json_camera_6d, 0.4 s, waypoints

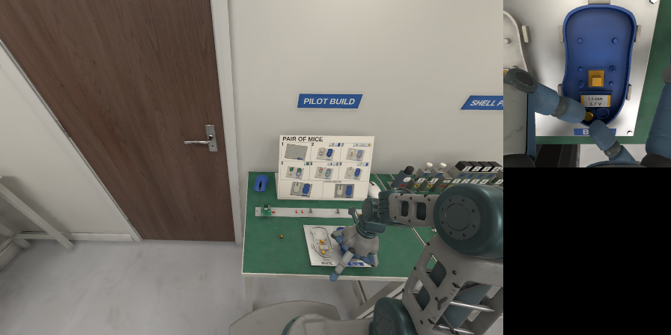R 358 321 704, 0 76 65, 69 47 -55, 13, tips 0 -16 127, 122 0 139, 0 16 127, -122 0 139. Base. Camera 707, 0 -76 -64
{"arm": {"position": [0.358, 0.321, 0.704], "rotation": [0.728, -0.442, 0.524, 0.685, 0.472, -0.554], "gripper": 0.013, "thumb": [0.000, -0.016, 0.127], "index": [0.122, 0.000, 0.139], "middle": [0.000, 0.016, 0.127], "ring": [-0.122, 0.000, 0.139]}, "base": [0.000, 0.000, 0.000]}

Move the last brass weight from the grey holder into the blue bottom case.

{"arm": {"position": [0.360, 0.311, 0.698], "rotation": [0.728, -0.442, 0.524, 0.685, 0.472, -0.554], "gripper": 0.013, "thumb": [0.000, -0.016, 0.127], "index": [0.123, 0.000, 0.138], "middle": [0.000, 0.017, 0.128], "ring": [-0.123, 0.000, 0.138]}, "base": [0.000, 0.000, 0.000]}
